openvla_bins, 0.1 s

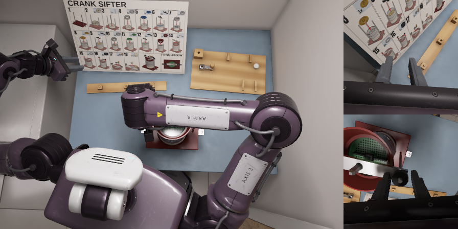R -76 10 914, 1 25 97, -96 28 -6, 37. L -346 -185 1061, 52 -16 84, 58 79 -20, 29. Base. Camera 1109, 0 -24 -97

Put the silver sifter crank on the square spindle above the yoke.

128 127 124 128 128 128 100 128 128 128 128 128 128 68 128 128 128
